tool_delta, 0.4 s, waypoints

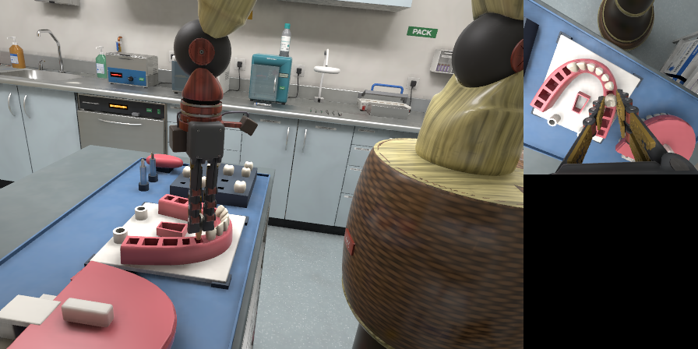R -84 302 514, 0 100 0, 42 0 -91, 22. Base. Camera 404, 4 38 92, 100 -10 0

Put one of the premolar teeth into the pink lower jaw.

R501500524500500500478 B501500500
